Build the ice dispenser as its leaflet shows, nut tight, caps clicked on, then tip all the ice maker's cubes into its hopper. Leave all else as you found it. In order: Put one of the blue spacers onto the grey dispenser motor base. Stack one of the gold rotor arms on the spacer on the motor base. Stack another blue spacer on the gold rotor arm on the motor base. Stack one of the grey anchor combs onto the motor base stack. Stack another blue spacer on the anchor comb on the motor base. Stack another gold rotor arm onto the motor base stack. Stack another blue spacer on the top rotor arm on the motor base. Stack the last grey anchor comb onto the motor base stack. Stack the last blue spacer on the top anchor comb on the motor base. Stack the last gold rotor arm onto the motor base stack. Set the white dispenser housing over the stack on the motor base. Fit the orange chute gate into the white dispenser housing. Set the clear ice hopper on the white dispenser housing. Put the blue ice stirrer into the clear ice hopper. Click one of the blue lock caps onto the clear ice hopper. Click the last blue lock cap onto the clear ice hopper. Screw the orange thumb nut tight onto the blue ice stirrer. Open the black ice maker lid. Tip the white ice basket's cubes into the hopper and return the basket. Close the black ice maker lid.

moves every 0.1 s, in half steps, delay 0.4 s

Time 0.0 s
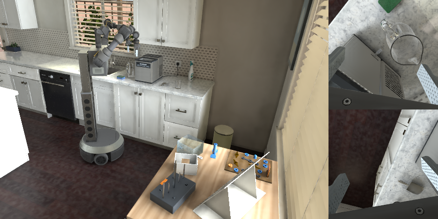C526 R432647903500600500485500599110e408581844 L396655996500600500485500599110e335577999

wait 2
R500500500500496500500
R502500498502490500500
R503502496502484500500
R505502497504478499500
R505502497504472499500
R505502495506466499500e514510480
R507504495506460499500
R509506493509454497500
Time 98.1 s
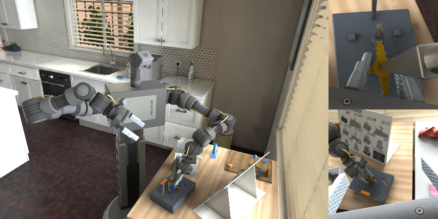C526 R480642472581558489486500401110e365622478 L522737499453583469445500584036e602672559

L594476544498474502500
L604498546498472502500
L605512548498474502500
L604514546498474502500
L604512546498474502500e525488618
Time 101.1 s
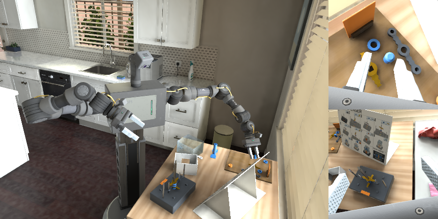C526 R480642472581557489486500401110e365622478 L666741564518575436404500473036e613652643

L562512529498484498500
L524506512
L502498500
L498498500500498500500
hold
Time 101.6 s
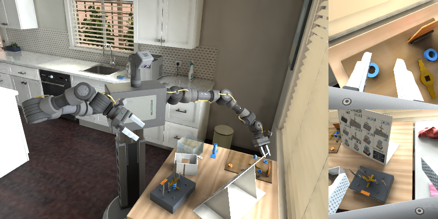C526 R480642472581558489486500401110e365622478 L692746577531574440411499454036e615660634

hold
L498526498
L498548498
L496558497
L500550500
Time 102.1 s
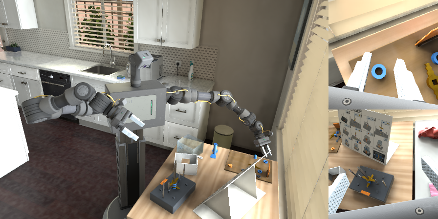C526 R480642472581557489486500401110e365622478 L693746577533573440412500452036e615662633

L500534500
L500518500
hold
L498502500
hold
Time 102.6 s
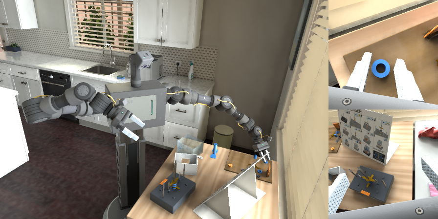C526 R480642472581558489486500401110e365622478 L693757577532573440412500452036e615670628

L500502500500500500486
hold
hold
hold
hold
hold
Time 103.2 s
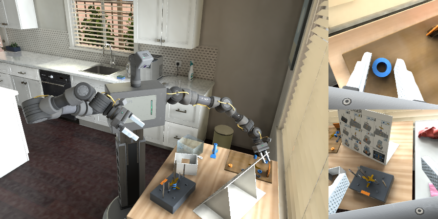C526 R480642472581557489486500401110e365622478 L693758577533573440412500452036e615672627

L485486491500504500494
L461460481500510500500
L432442468500518500500
L410444458500526500500
L399454452500530502500
L395460450500530502500
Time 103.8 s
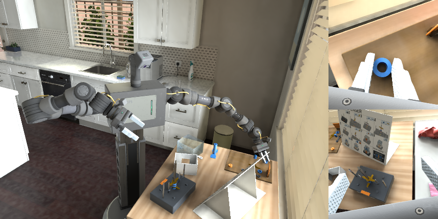C526 R480642472581558489486500401110e365622478 L691757576532573440412500453027e615667630

L397464450500530502500
L397464450500528500500
L399462450500528500500
L397462450500528500500
L397462452500528502500
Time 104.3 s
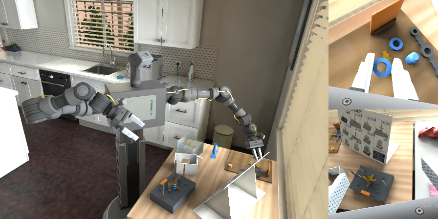C526 R480642472581557489486500401110e365622478 L668745565518573434404500474027e613653641

L397462452500528502500
L397462452500528502500
L397464452500528502500
L397464452500528500500
L397464452500528500500
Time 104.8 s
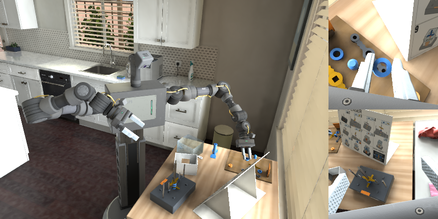C526 R480642472581557489486500401110e365622478 L642735553502573432400500497027e612648645

L397464452500528500500
L399462452500528502500
L398462454500528502500
L398464454500526500500
L398464454500526500500
